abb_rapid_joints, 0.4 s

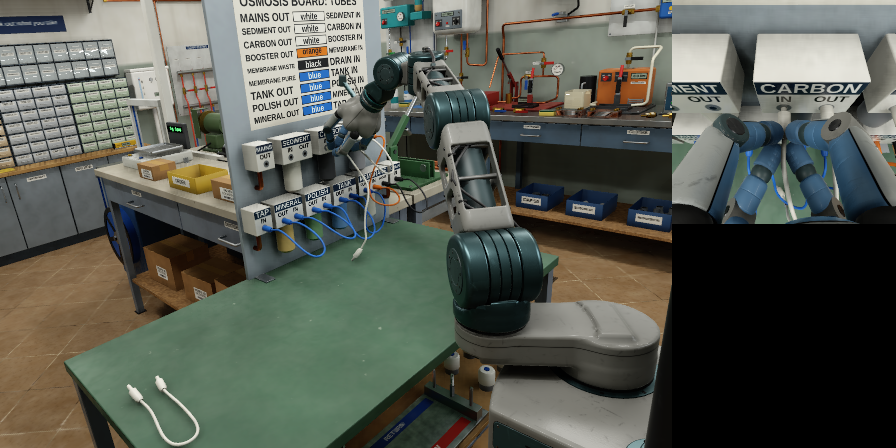R joints -34 77 35 47 -47 49 143, 746 -164 301, 73 -2 -68, -50 -69 -52, 9, tips 0 -14 158, 15 0 157, 0 14 157, -15 0 157. Torso joints 580. Base. Camera -109 712 538, 67 -66 -34, -72 -69 -8
MoveAbsJ [-34.3,76.6,35.0,46.7,-46.9,49.0,143.4], vmax, fine, tool0;
g_MoveTo 8.8;
Set_thumb [0.0,-14.2,157.7];
Set_index [15.4,0.0,157.4];
Set_middle [0.0,13.7,157.4];
Set_ring [-14.8,0.0,157.3];
Set_torso [580.3];
Set_base [0.0,0.0,0.0];

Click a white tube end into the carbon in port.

MoveAbsJ [-34.2,76.5,35.1,46.6,-46.8,49.0,143.5], vmax, fine, tool0;
g_MoveTo 5.1;
Set_thumb [0.0,-15.2,157.7];
Set_index [15.8,0.0,157.8];
Set_middle [0.0,10.4,157.6];
Set_ring [-6.7,0.0,158.2];
